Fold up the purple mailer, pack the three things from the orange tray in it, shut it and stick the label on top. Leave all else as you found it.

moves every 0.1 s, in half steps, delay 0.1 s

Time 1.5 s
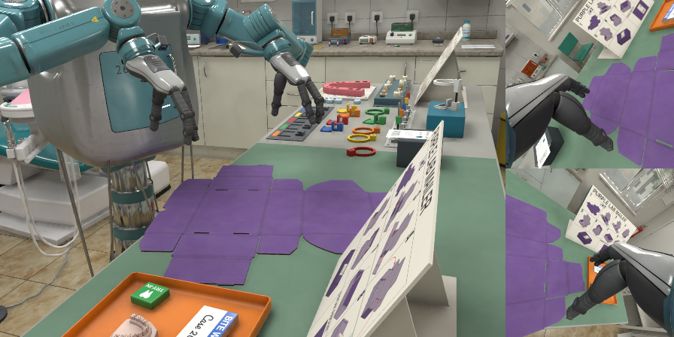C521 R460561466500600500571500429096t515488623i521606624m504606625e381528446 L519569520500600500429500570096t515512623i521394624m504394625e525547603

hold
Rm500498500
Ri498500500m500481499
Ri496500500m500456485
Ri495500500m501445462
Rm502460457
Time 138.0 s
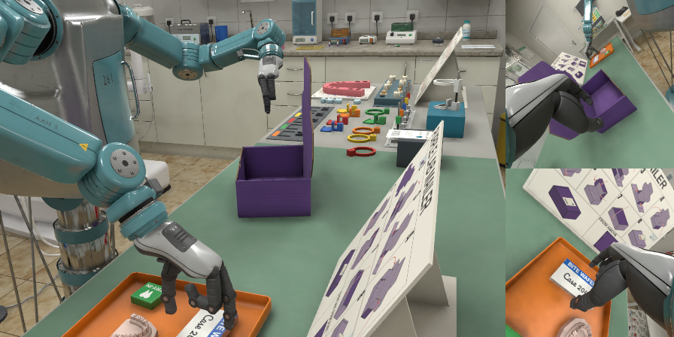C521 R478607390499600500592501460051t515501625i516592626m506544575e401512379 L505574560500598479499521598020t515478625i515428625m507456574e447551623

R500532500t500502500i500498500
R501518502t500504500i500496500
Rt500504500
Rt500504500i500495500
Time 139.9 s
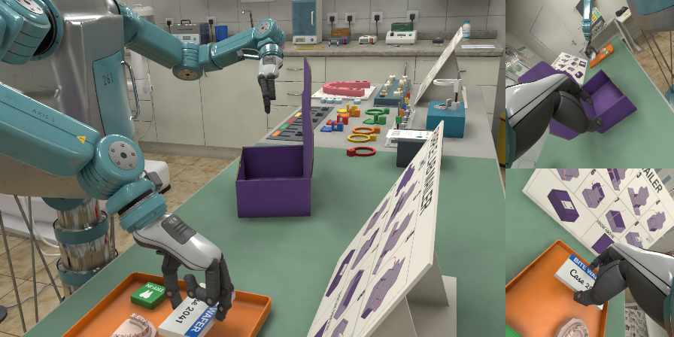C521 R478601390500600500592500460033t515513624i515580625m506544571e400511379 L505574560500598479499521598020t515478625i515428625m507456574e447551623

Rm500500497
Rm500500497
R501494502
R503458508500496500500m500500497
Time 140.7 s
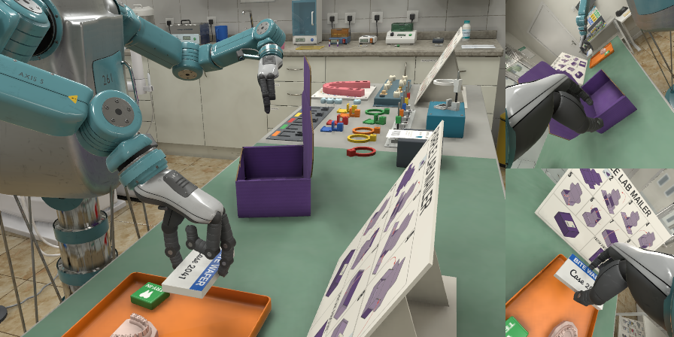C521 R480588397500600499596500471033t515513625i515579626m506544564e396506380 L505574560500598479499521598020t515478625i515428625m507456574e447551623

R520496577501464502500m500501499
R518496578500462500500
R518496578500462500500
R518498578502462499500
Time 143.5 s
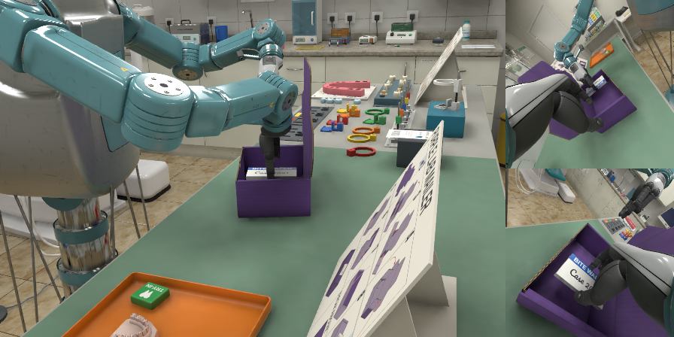C521 R505600505499600500506500600034t515514624i515580626m506545563e464542425 L505574560500598479499521598020t515478625i515428625m507456574e447551623

R499564498
R500540500
R499524498t501515498i501484498
R500510500500500500500t500505500i500495500
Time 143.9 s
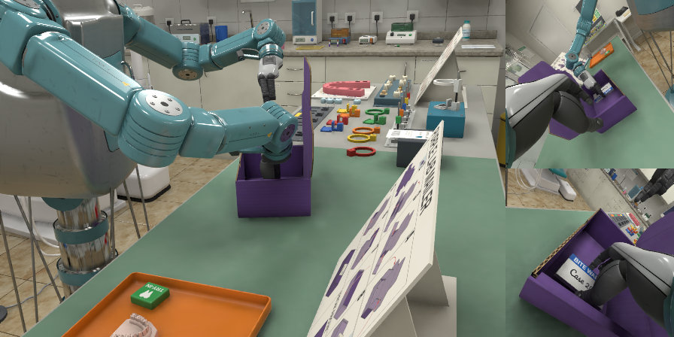C521 R505612505499600500506500600034t515514624i515580626m506545563e461549428 L505574560500598479499521598020t515478625i515428625m507456574e447551623

Rt500499500i500501500
Rt500499500i500502500
Rt500499500i500502500
Rt500499500i500503500
Rt500495500i500507500m500500502
Rt500490500i500513500m500499506
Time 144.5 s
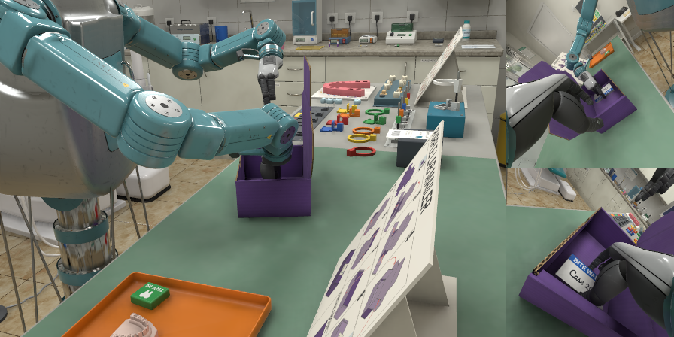C521 R505612505499600500506500600038t515510624i515581626m506545563e461550428 L505574560500598479499521598020t515478625i515428625m507456574e447551623

Rt500490500i500513500m500498507
Rt500495500i500510499m500499507
R500494500m500500505
R502456499t500501500i500501500m500500504e511474487
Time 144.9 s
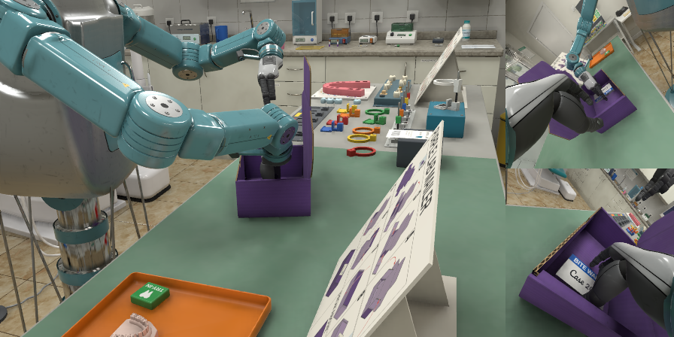C521 R505613505499600500506500600053t515501624i515595625m506543570e461550428 L505574560500598479499521598020t515478625i515428625m507456574e447551623

R502414499t500510501i500490502m500500501
R499394496t501518500i501481501m500500497
R494398487t500499500i500499500m500500501
R481422459498502501500t500502500i500498500m500500501
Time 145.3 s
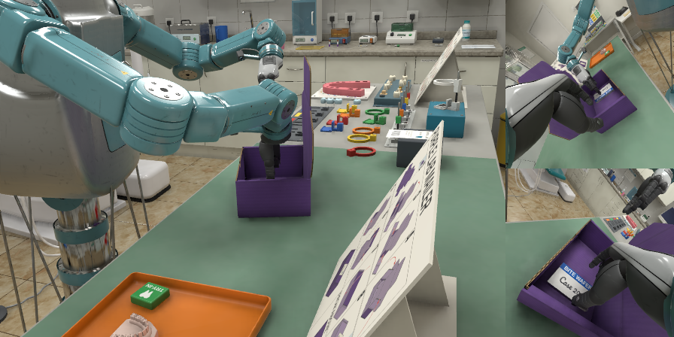C521 R505598505500600500506500600040t515510625i515586627m506543572e463543424 L505574560500598479499521598020t515478625i515428625m507456574e447551623

R468452430498506501500t500492499i500506499m500500503
R461478410501506502500t500492499i500506499
R457496405501506502500e438482416 L500500500
R456502404500506500500
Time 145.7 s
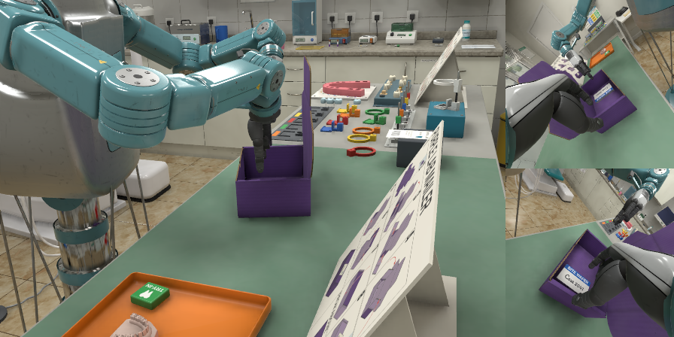C521 R499586492500600500509500600046t515505624i515590626m506543574e457537411 L505574560500598479499521598020t515478625i515428625m507456574e447551623

R456504404498506501500
R456504404500506503500
R455504402500508503500
R455504402500508500500
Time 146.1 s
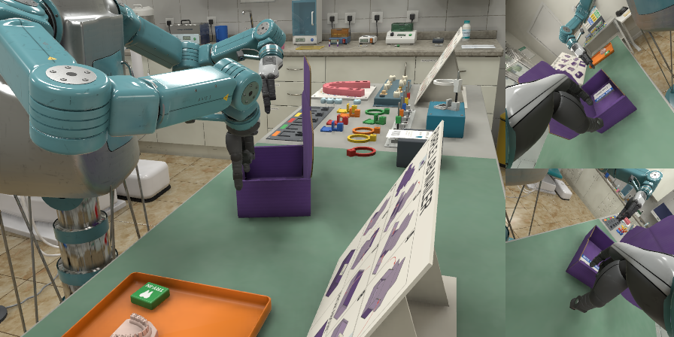C521 R490586471500600500514500599053t515500624i515594625m506543575e442533394 L505574560500598479499521598020t515478625i515428625m507456574e447551623

R456504404500506500500
R456502404498506501500
R456502404498506501500
R456504404501506502500
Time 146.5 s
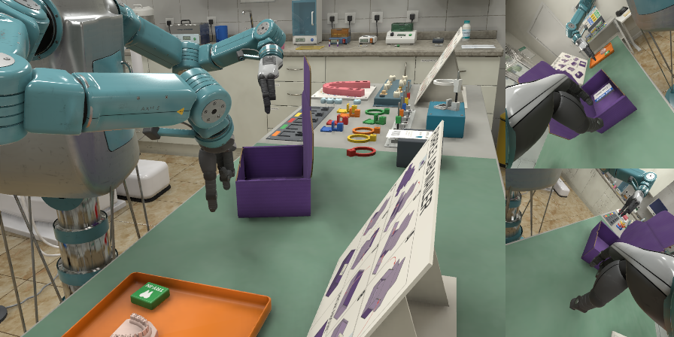C521 R480587450500600500520500598053t515500624i515594625m506543575e423525384 L505574560500598479499521598020t515478625i515428625m507456574e447551623

R456504404501506502500
R456504404498508501500
R458504402498508501500
R457502401500506500500
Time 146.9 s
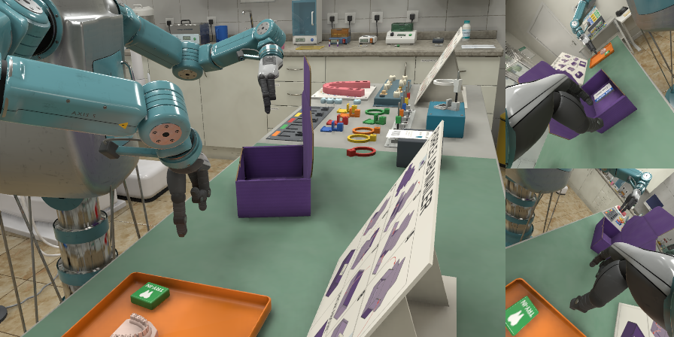C521 R471588429500600500525500597053t515500624i515594625m506543575e407514380 L505574560500598479499521598020t515478625i515428625m507456574e447551623

R455502402500506500500e450466501
R455504405498506501500
R456504404498506501500
R456512404498506501500
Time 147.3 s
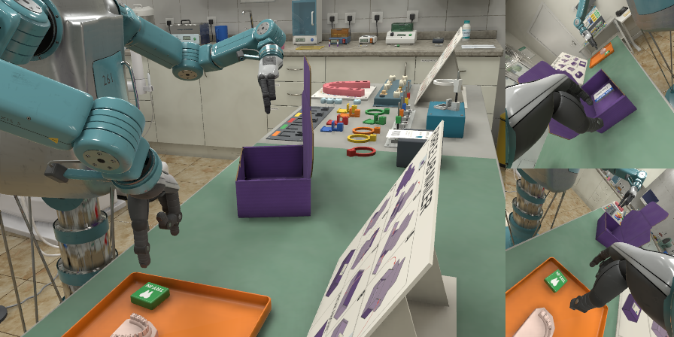C521 R461588408500600500529500596053t515500624i515594625m506543575e396506380 L505574560500598479499521598020t515478625i515428625m507456574e447551623

R459520411500506500500
R473532441500504500500
R489540474498502501500
R498530494
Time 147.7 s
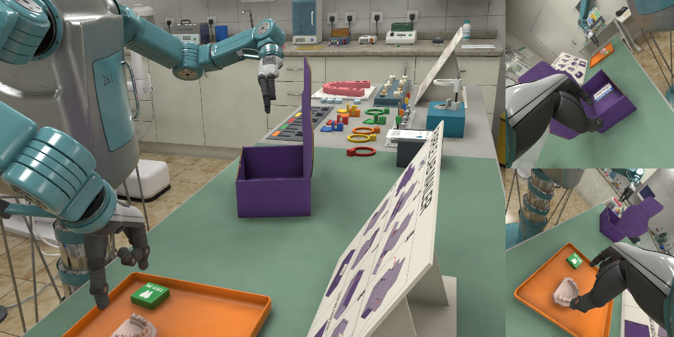C521 R453592390500600500533500594053t515500624i515594625m506543575e393504380 L505574560500598479499521598020t515478625i515428625m507456574e447551623

hold
hold
hold
R498526501
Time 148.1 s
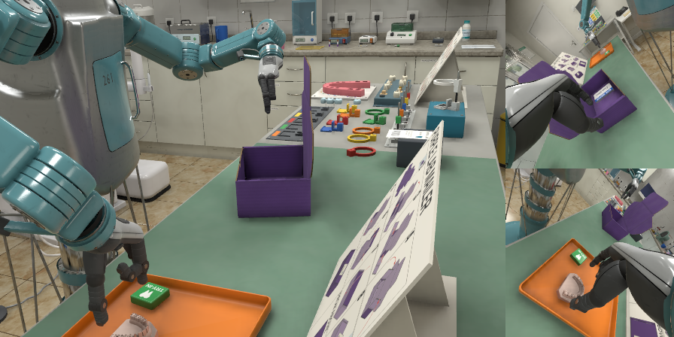C521 R453596389499600500534501594053t515500624i515594625m506543575e394506380 L505574560500598479499521598020t515478625i515428625m507456574e447551623

R497552502500498500500
R497562502
R498558501500498500500
R498546501
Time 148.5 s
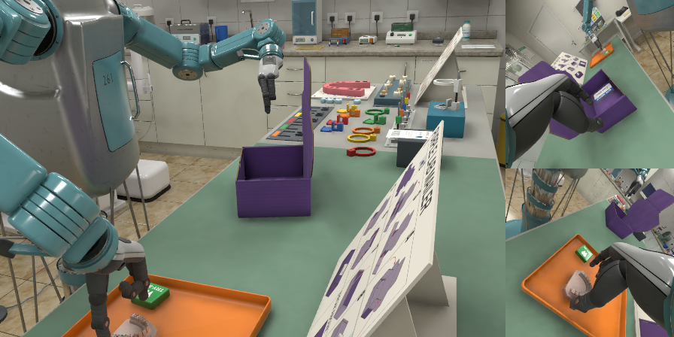C521 R452605390499600500533501595053t515500624i515594625m506543575e398509379 L505574560500598479499521598020t515478625i515428625m507456574e447551623

R498532501t500504500i500497500
R500518500t500506500i500495500
R500506500t500506500i500495500
Rt500506500i500495500
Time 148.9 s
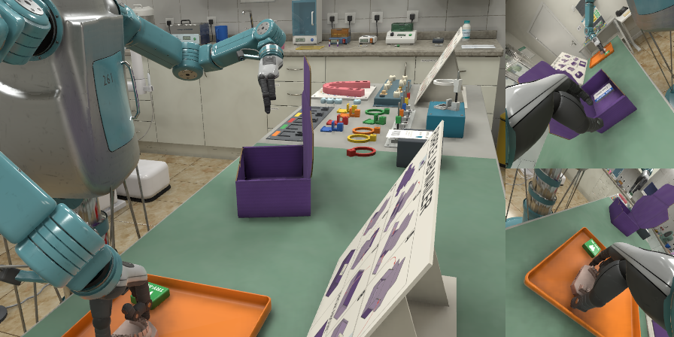C521 R452612390499600500532501595048t515504624i515591625m506543575e401513379 L505574560500598479499521598020t515478625i515428625m507456574e447551623

Rt500505500i500494500
Rt500505500i500495500
Rt500503500
Rt501511500i501489500m500500498
Rt501518499i501482499m500500497
Rt501521498i501479498m500500497
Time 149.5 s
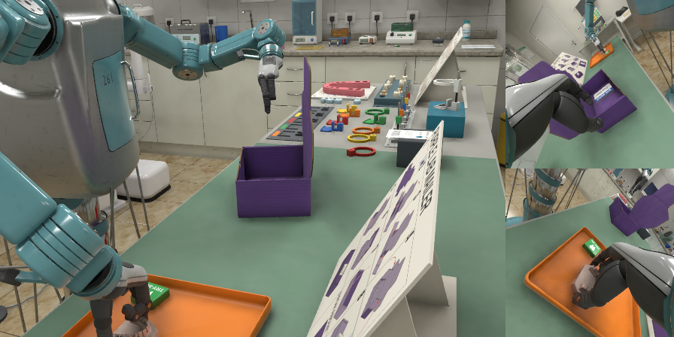C521 R452612390499600500532501595041t515509624i515586625m506543574e401513379 L505574560500598479499521598020t515478625i515428625m507456574e447551623

Rt501521498i502479498m500500497
Ri502479498m500500497
R502498499m500500497
R500488500m500500497
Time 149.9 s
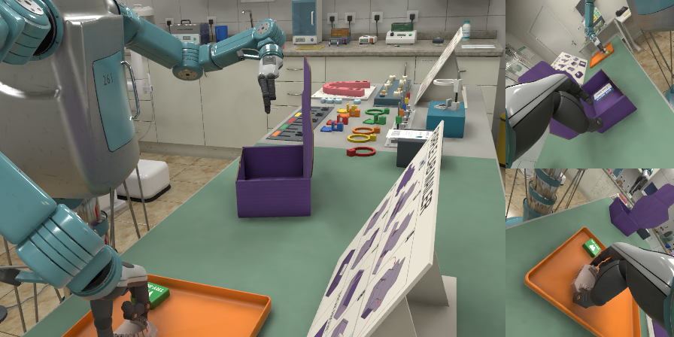C521 R452612390499600500532501595039t515510624i515585625m506543569e401513379 L505574560500598479499521598020t515478625i515428625m507456574e447551623

R500474500
R501446502m500500497
R503428500
R500448500m500500497
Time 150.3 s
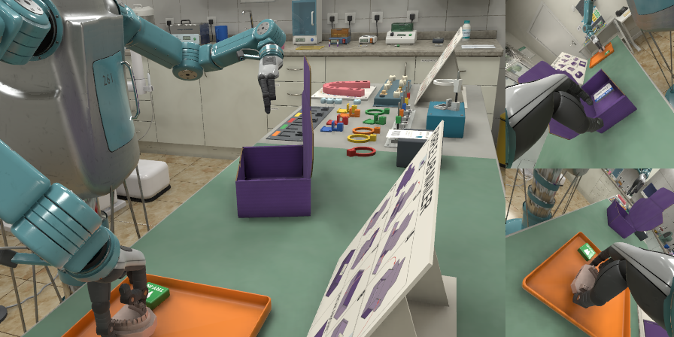C521 R453604390499600499532501595040t515510624i516585625m506543566e398510379 L505574560500598479499521598020t515478625i515428625m507456574e447551623

hold
hold
Rm500501499
R501492502
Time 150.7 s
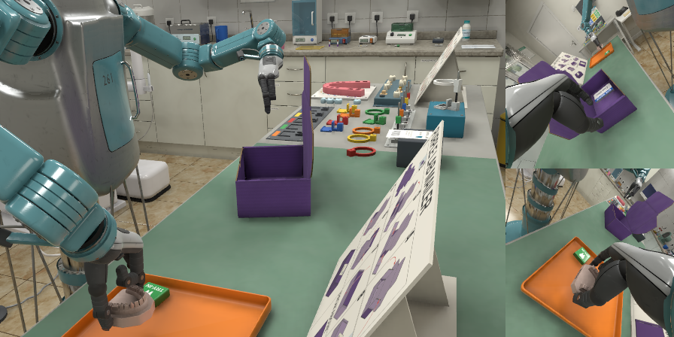C521 R452600390499600499532501595040t515510624i516585625m506543564e396507380 L505574560500598479499521598020t515478625i515428625m507456574e447551623

R504456509
R511424522
R523436553500498500500
R536468582
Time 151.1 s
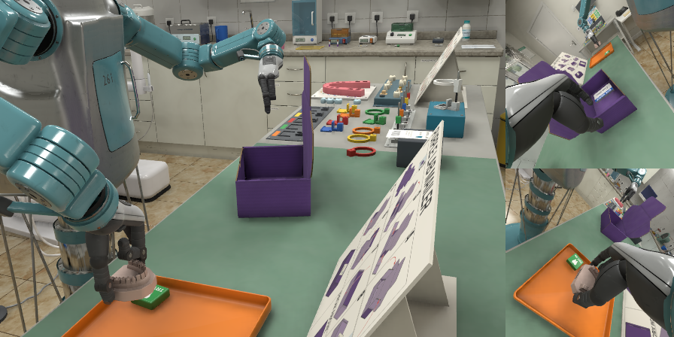C521 R454589393499600499532501595040t515510624i516585625m506544563e392504380 L505574560500598479499521598020t515478625i515428625m507456574e447551623

R544488596
R544494601502498499500
R544496601
R544496601500498500500
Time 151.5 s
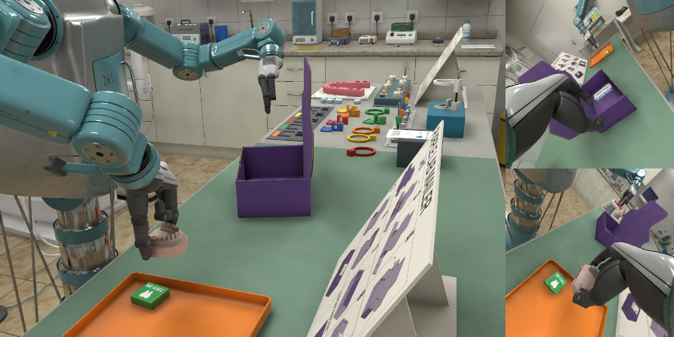C521 R463587414499600499531501595040t515510624i516585625m506544563e396505380 L505574560500598479499521598020t515478625i515428625m507456574e447551623

R543496599
R543496599502498499500
R544496601502498499500
R544496601
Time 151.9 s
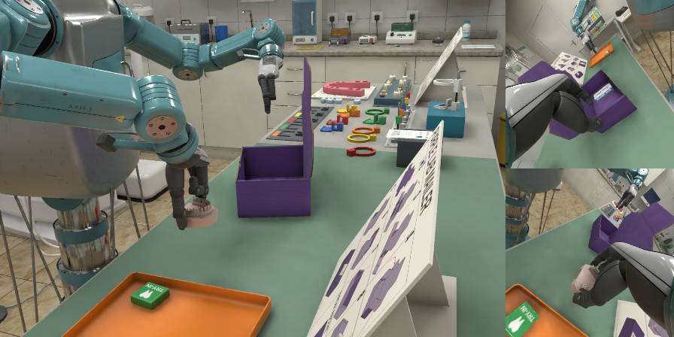C521 R473586435499600499529501596040t515510624i516585625m506544563e408515380 L505574560500598479499521598020t515478625i515428625m507456574e447551623

R544494601502498499500e579550522
R543494599e582546530
R543496599500498500500e587544539
R543496599500498500500e587540546
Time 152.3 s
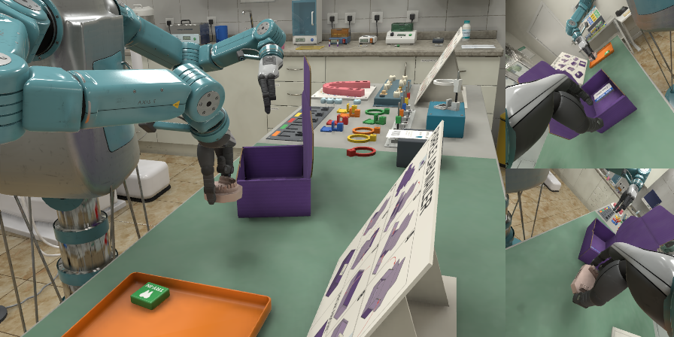C521 R482585457499600500528501596040t515510624i516585625m506544563e425526384 L505574560500598479499521598020t515478625i515428625m507456574e447551623

R544496601
R543496599502498499500
R543496599
R543496599t503521497i501479498m500501499
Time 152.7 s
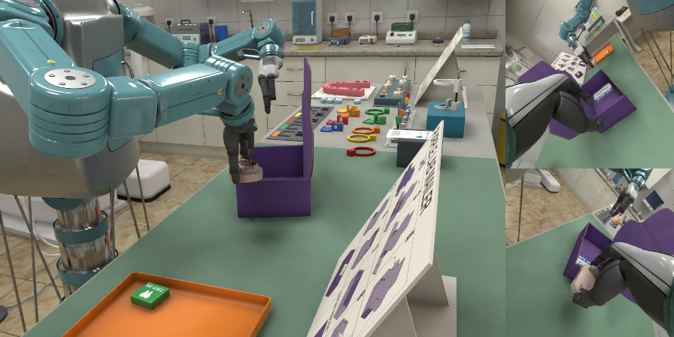C521 R492585479499600500526501597040t515510624i516585625m506544563e443534396 L505574560500598479499521598020t515478625i515428625m507456574e447551623

R543496599500498500500
R543496599
R543496599500498497500e561502587
R544496601500498497500
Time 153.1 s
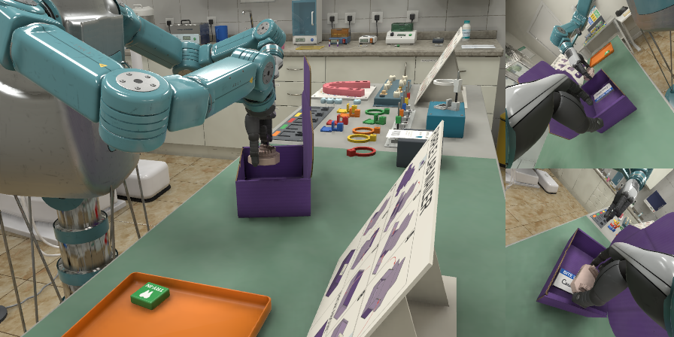C521 R501584500498600499525501597040t517510624i515585625m506545562e459539414 L505574560500598479499521598020t515478625i515428625m507456574e447551623

R544496601t500521498
R541504596502498499500
R533536575
R524570551
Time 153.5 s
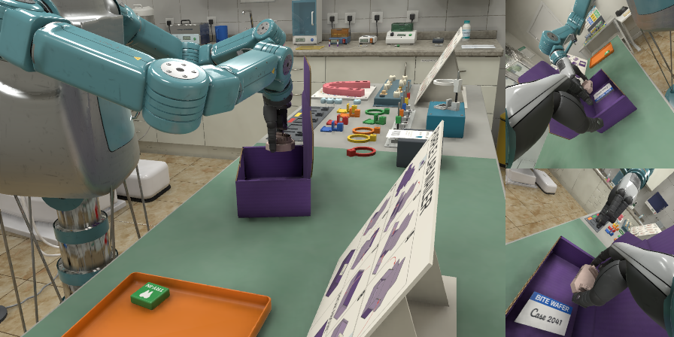C521 R510585521499600500523501597040t516510624i515585625m506545562e469539434 L505574560500598479499521598020t515478625i515428625m507456574e447551623

R513596525
R502604506
R498588497
R499564496
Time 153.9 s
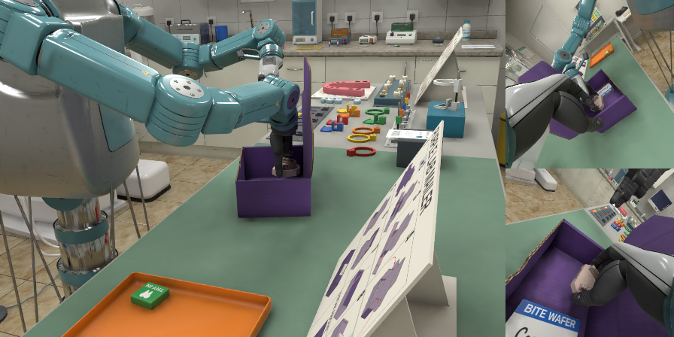C521 R512605526499600500523501597040t516510624i515585625m506545562e468547445 L505574560500598479499521598020t515478625i515428625m507456574e447551623

R500542497e496510508
R500526500t500516498i501484499e499504506
R500510500t500505500i500495500
R497504500t500499500i500501500
